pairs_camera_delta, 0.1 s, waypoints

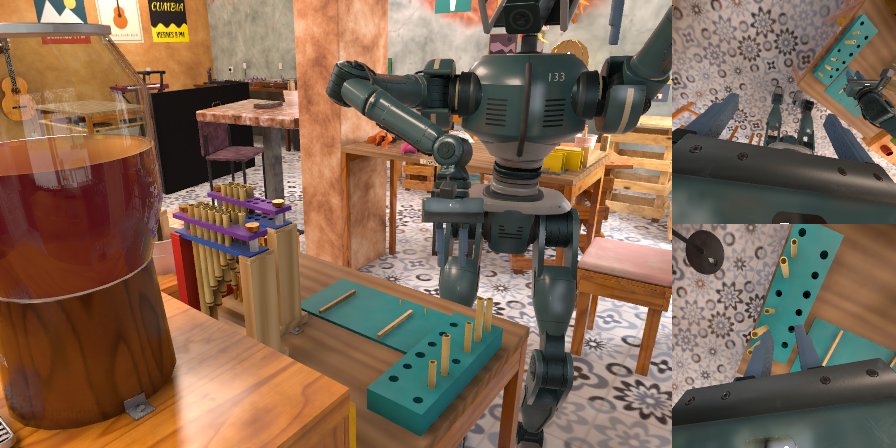R 221 71 963, -1 100 2, -100 -1 8, 28. L 494 -288 771, 2 94 34, -96 -8 28, 110. Base. Camera 615, -2 -94 -34

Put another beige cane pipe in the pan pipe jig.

R: position x=+60 y=+45 z=+8 rotation rx=-0.3 ry=-6.6 rz=-2.8 | L: position x=+0 y=+0 z=+0 | base forward=+0 left=-1 turn_left=+0.1
